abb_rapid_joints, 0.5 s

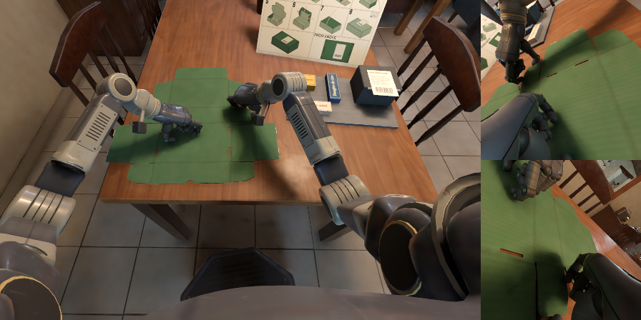R joints 19 35 -33 75 38 -64 -44, 607 -108 759, 23 -5 -97, 61 78 10, 30, tips 15 16 107, 16 78 108, 6 44 74, -10 40 66, -21 39 60. L joints 31 53 -62 66 77 -78 -56, 528 100 759, -8 1 -100, -20 98 2, 30, tips 16 -16 107, 16 -78 107, 6 -44 74, -10 -40 66, -22 -39 60. Torso joints 494. Base. Head -9 60. Camera 95 -10 1338, 49 -8 -87, -16 -99 0
T_ROB_R: MoveAbsJ [18.7,35.0,-32.6,74.6,37.6,-64.0,-43.7], vmax, fine, tool0;
T_ROB_R: g_MoveTo 30.0;
T_ROB_R: Set_thumb [14.6,15.9,106.8];
T_ROB_R: Set_index [16.0,78.1,107.6];
T_ROB_R: Set_middle [6.0,43.6,74.3];
T_ROB_R: Set_ring [-9.7,40.3,66.3];
T_ROB_R: Set_little [-21.2,39.3,60.0];
T_ROB_L: MoveAbsJ [30.8,52.8,-62.3,65.9,77.0,-78.1,-55.6], vmax, fine, tool0;
T_ROB_L: g_MoveTo 29.9;
T_ROB_L: Set_thumb [15.8,-15.9,107.1];
T_ROB_L: Set_index [15.9,-78.0,107.3];
T_ROB_L: Set_middle [6.2,-43.6,74.1];
T_ROB_L: Set_ring [-9.8,-40.2,66.4];
T_ROB_L: Set_little [-21.5,-39.1,60.1];
Set_torso [494.0];
Set_base [0.0,0.0,0.0];
Set_head [-9.2,60.3];

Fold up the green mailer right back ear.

T_ROB_R: MoveAbsJ [17.5,35.9,-32.6,74.4,37.2,-64.2,-42.1], vmax, fine, tool0;
T_ROB_R: g_MoveTo 30.7;
T_ROB_R: Set_thumb [16.6,14.9,106.8];
T_ROB_R: Set_index [15.5,78.1,107.6];
T_ROB_R: Set_middle [6.0,43.7,74.4];
T_ROB_R: Set_ring [-9.5,40.1,66.3];
T_ROB_R: Set_little [-20.9,39.3,60.1];
T_ROB_L: MoveAbsJ [30.3,52.4,-62.9,64.6,76.5,-77.7,-56.1], vmax, fine, tool0;
T_ROB_L: g_MoveTo 39.2;
T_ROB_L: Set_thumb [14.9,-13.0,107.2];
T_ROB_L: Set_index [12.9,-91.0,111.3];
T_ROB_L: Set_middle [6.1,-43.5,73.4];
T_ROB_L: Set_ring [-9.9,-40.2,66.5];
T_ROB_L: Set_little [-21.3,-39.1,60.2];
Set_torso [492.9];
